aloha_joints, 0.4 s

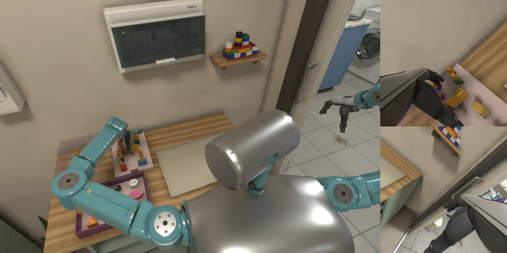R joints 137 96 -76 115 94 -98 20, 398 -463 256, 0 0 -100, 100 0 0, 96, tips 15 -12 123, 21 106 124, 4 106 125. L joints 117 64 -101 93 71 -61 44, 629 392 84, 0 0 -100, -99 -15 0, 96, tips 15 11 123, 24 -105 124, 7 -103 125. Torso joints 176. Base. Camera -146 208 826, 74 -12 -66, -19 -98 -3
[2.034, 1.114, -1.763, 1.622, 1.231, -1.067, 0.768, 1.00, 0.015, 0.011, 0.123, 0.024, -0.105, 0.124, 0.007, -0.103, 0.125, 2.392, 1.678, -1.331, 2.013, 1.647, -1.710, 0.341, 1.00, 0.015, -0.012, 0.123, 0.021, 0.106, 0.124, 0.004, 0.106, 0.125, 0.176, 0.000, 0.000, 0.000]

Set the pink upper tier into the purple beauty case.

[2.010, 1.113, -1.768, 1.622, 1.213, -1.044, 0.781, 0.82, 0.015, -0.001, 0.124, 0.024, -0.091, 0.125, 0.007, -0.092, 0.125, 2.392, 1.678, -1.331, 2.013, 1.646, -1.710, 0.341, 1.00, 0.015, -0.012, 0.123, 0.021, 0.106, 0.124, 0.004, 0.106, 0.125, 0.176, 0.000, 0.000, 0.000]
